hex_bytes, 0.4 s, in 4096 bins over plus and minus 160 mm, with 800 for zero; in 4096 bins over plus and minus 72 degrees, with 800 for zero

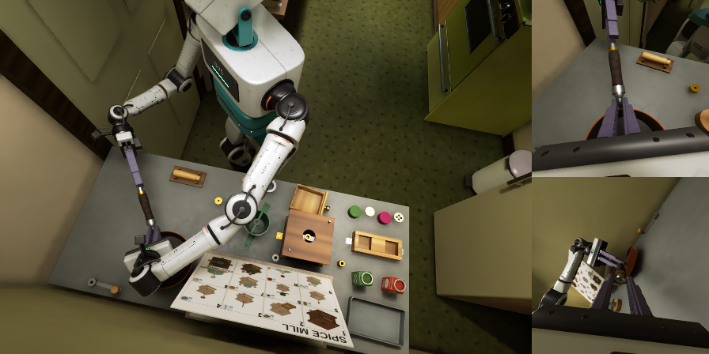R -395 909 334, 36 22 -91, -30 95 11, 30. L -334 952 175, -25 74 62, 93 0 37, 11. Base. Camera 1866, 5 93 37, 100 -5 0

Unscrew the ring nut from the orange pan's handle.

7F97FE7FE7F88062BAFFF800800800800800800FF8800800800
